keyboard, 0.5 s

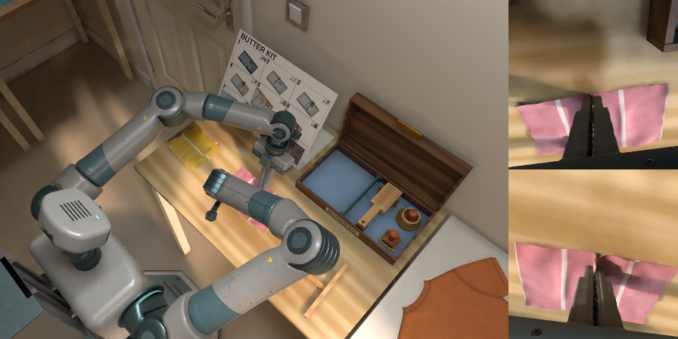R -55 1243 624, 22 94 25, -74 0 67, 2. L 5 1243 690, -22 95 -24, 74 0 -68, 3. Base. Camera 1259, -2 85 52, 100 2 0

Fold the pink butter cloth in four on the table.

R> z3 L> z2
